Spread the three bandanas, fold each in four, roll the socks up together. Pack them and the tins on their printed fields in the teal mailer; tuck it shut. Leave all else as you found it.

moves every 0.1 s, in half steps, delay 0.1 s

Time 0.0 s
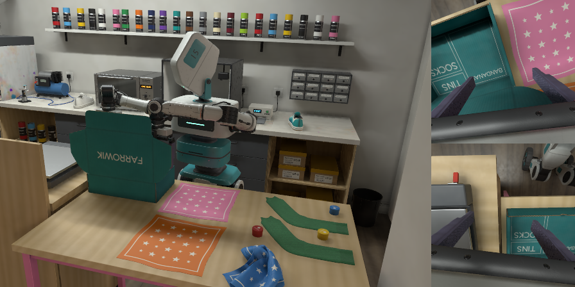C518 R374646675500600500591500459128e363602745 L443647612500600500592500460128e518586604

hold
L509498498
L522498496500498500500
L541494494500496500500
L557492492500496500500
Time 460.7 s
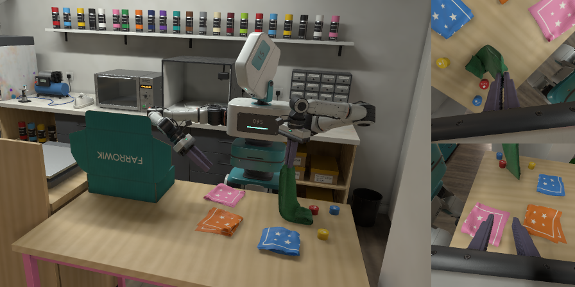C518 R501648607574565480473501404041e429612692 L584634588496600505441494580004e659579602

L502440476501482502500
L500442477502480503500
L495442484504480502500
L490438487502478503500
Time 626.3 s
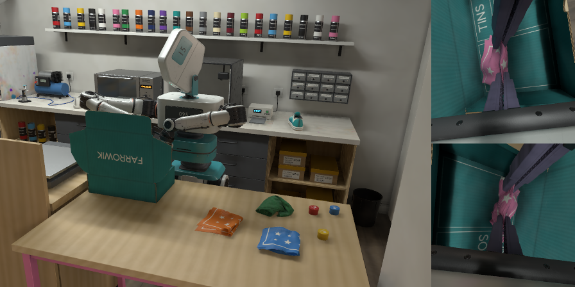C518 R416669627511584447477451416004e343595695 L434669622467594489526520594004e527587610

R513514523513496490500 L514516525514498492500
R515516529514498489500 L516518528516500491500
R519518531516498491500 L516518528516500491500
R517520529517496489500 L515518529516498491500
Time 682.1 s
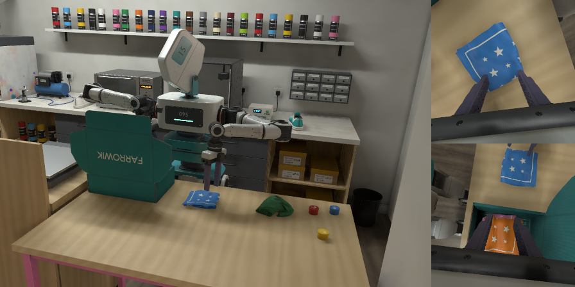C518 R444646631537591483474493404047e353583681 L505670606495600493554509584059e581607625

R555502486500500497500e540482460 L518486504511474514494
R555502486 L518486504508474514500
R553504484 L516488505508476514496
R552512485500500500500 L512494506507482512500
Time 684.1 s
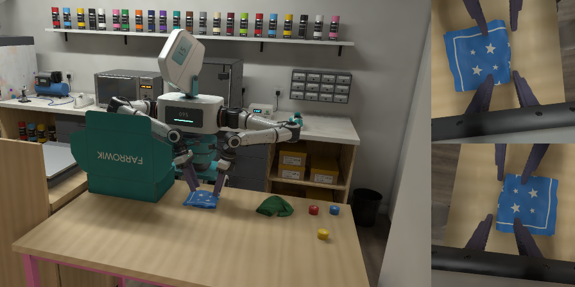C518 R486680620538591485474494404047e393592647 L510681612478598500526506596043e594612640

R500520500 L500520500
R500516500 L500514500
R500510500 L499510498
R498506501 L500506500
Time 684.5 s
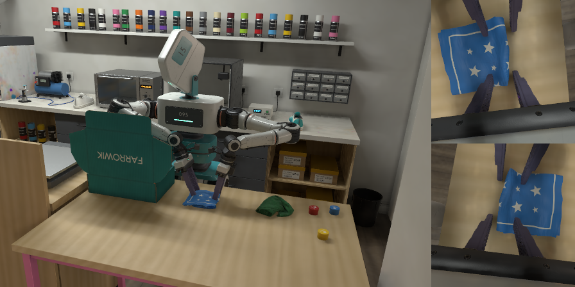C518 R486684619538591484474494404047e393594647 L510685611478598500526506596043e594613640

R498504501
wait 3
R499506498 L502502499
L503504498
hold
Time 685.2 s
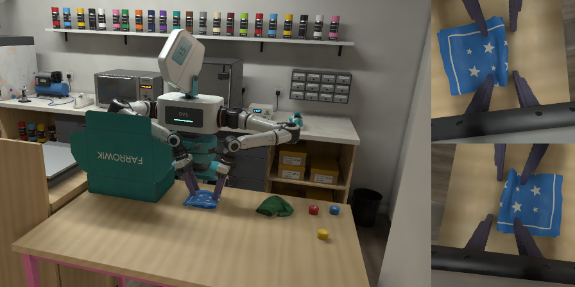C518 R486685619538591484474494404047e393595647 L510686612478598500526506596043e594613640

R499508498 L503506498
hold
R498506497500502500493 L502506496499502498493
R498506494 L501506492497502500500
R497506492501500502486 L500506490497500500487
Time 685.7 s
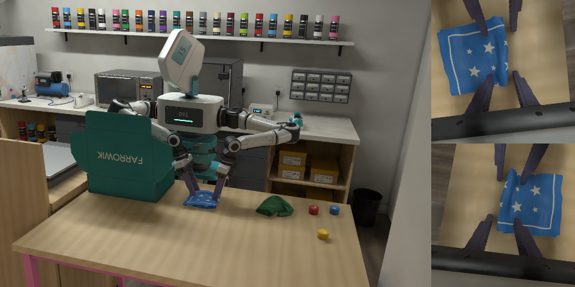C518 R486685619538591483473493404047e393595647 L510686612478598501526505596043e594613640

R496506491501500502500 L500506487
R497508492501500502492 L499506483496500501480
R496506491 L497504487
R497508492498500501493 L497504490496500501493
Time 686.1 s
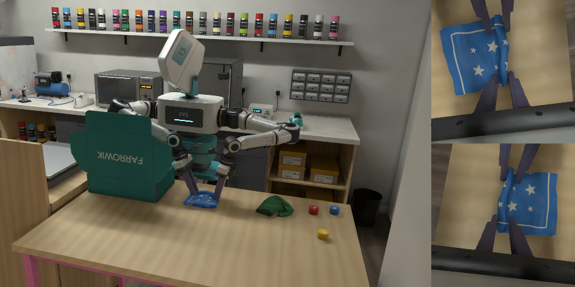C518 R486684617538591483473493404025e393595646 L510686610478598500526506596024e594613639

R496508488 L496506488
R496506491500500500492 L497506490497500500493
R494506489 L497506490
R496508491501500502494 L498508491498500501495
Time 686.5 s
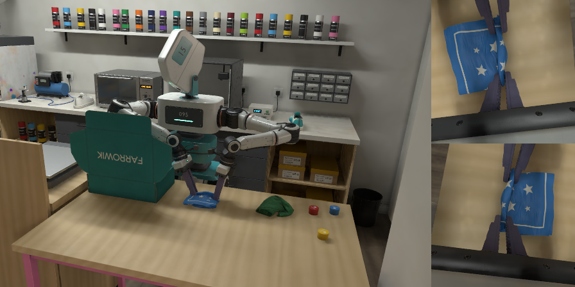C518 R485684616538591482474492404013e393595647 L509686608478598498526508596010e593613639

R498508494500500503494 L500508493498500501495
R499508498500500503495
R499508498501500502495
hold
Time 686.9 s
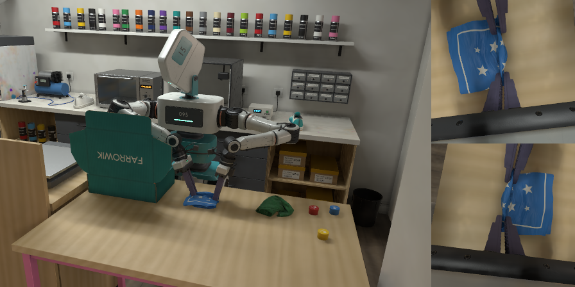C518 R485684615537591482474491404008e393595646 L509686607478597497526509596005e593614639

L502508499502500499490
hold
R498510497
hold
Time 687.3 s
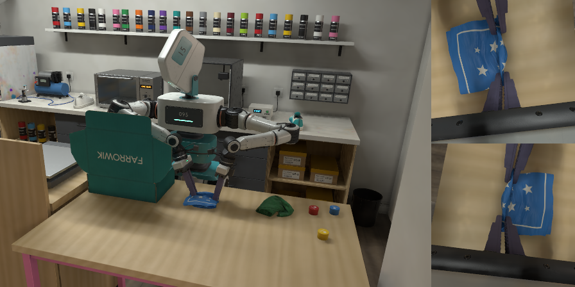C518 R485684615537591482474492404008e393595646 L509686607478597497526509596005e593614638

R496508498
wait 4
R498502497 L500502497500500500500
R496494495498502501500 L501494494
R495482494 L500480493498502501500
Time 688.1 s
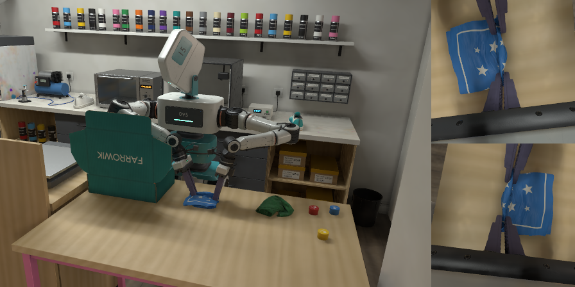C518 R485684615537591482474492404007e393595646 L509686607478597497526509596004e593614638

R495468494497500502500 L498466494496502501500
R494456492497500502500 L498454494496500501500
R493448490496502501500 L496448491496500501500
R493440490494500502490 L494440489496500501500
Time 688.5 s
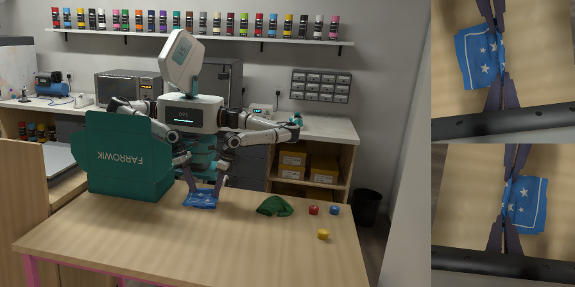C518 R484678613536591480473489404006e392591648 L509679606477597495527511596004e594612639

R493434490 L493432490496500501500
R491430489497500502500 L491428492
R489428489496502501500 L490426490497500502500
R485424494496500501500e486460521 L484424492496500501500
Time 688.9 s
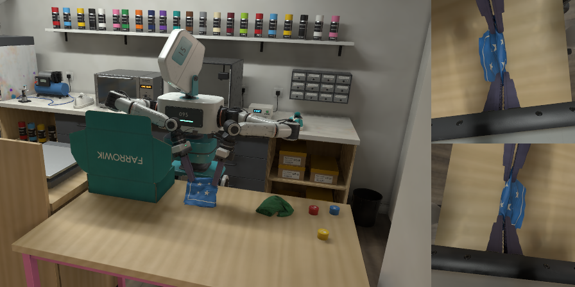C518 R483663611535591476473485405004e390584651 L507664604476597492527514595004e592609637

R479422499497500502500 L480422497
R472422503 L474422502497500500500e475466474
R469426509498500501500 L469426509e472464473
R464428512 L464428512498500501500e467470470
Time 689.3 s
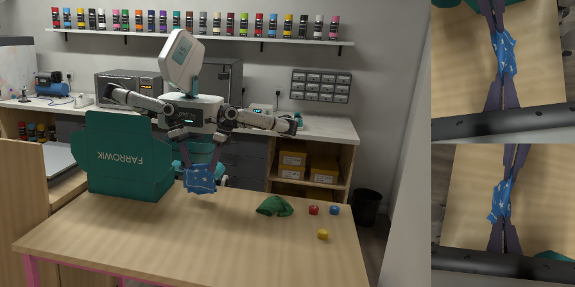C518 R478646610534590474473483405004e386576656 L503647603476596489526517595004e588603632

R460430513498500501500 L460430513498500501500e463472468
R454438515 L454438515e454466467
R446450519498500501500 L445448517498500501500
R433464518 L433464518
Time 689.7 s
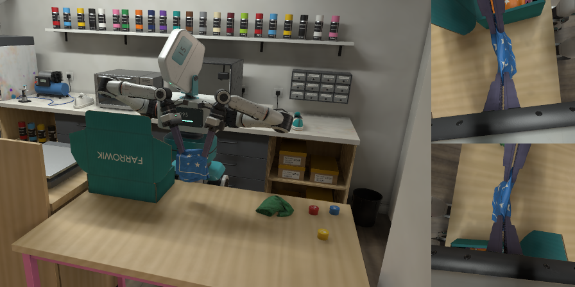C518 R469631614534590473473481406004e378571663 L494632606475596488526518595004e579596625

R423478521 L424480523498500501500
R415490524498500501500 L415490524
R412496527 L411494525498500501500
R411498525e439520562 L410496524e419470476
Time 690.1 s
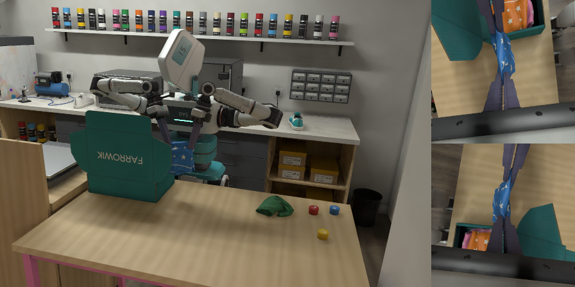C518 R453625618534589471473480406004e364573674 L478626611475596487526519595004e564589617

R410498524498500501500e443522567 L410498524497500502500
R410498524e448528567 L410498524
R411500522498500501500 L411500522497502502500
R418506515495500504500 L418506515494502502500
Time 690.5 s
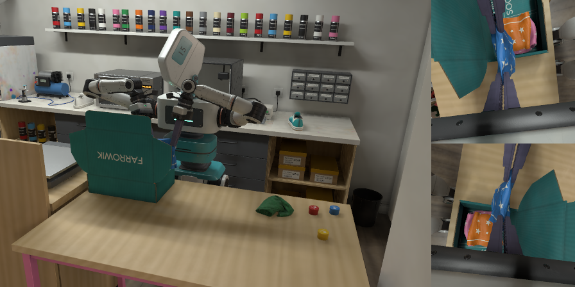C518 R433624624534589470473478406004e351579688 L458625617475596486526521594004e545583613

R428514508492500503500 L426514506491500504500
R441526495488500504500 L441526495486500505500
R452538484485500507500 L452536484482500506500
R466548476480500507500 L465546474480500507500
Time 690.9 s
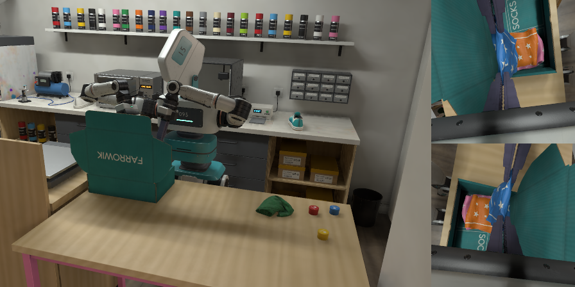C518 R417627626533588464474472408004e343587701 L441629618473594480526527593004e530581612

R477552470479500506500 L478552471480500507500
R485552471482500506500 L487554473482502506500
R489552476485500504500e496516511 L491552474485500504500
R493546478487500503500e496514508 L493546478488500504500
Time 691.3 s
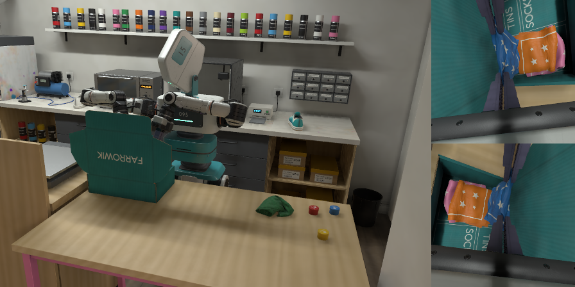C518 R411638620528583453476458412004e341594706 L435640612469589466525542588004e527585611

R494538482490500503500 L495540484490500503500
R496530488492500503500 L497530487492500503500
R498522491494500502500 L498520491494500502500
L499510496
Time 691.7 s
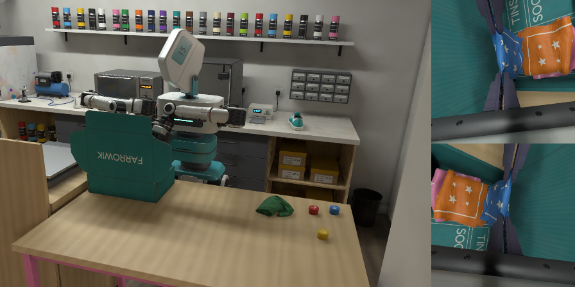C518 R410647616527580446477451416004e340597707 L434649608467585460523549584004e527590610

hold
hold
R499500498
hold
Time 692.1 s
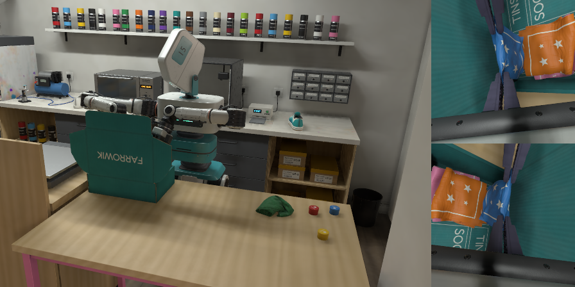C518 R410649615527579445477450416004e340597707 L434650608467585459523550584004e527590610

R500500500
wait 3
R502502506 L500504500
R507506512502500499500 L501508502
R509510518 L505514506502500499500
